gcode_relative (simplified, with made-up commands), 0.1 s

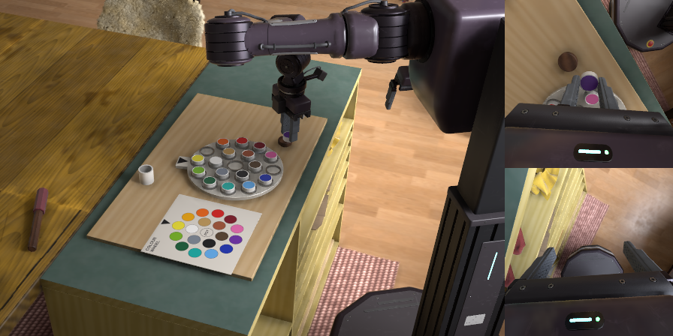R 376 -24 87, 27 1 -96, 1 -100 -1, 110. L 300 326 79, 0 0 -100, -95 -30 0, 29. Base. Camera -1139 719 1100, 78 -16 -61, -19 -98 2

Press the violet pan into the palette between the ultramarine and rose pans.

T2 G91 G1 X-17.0 Y12.3 Z-1.9 A-0.2 B0.1 C1.6 S19.7
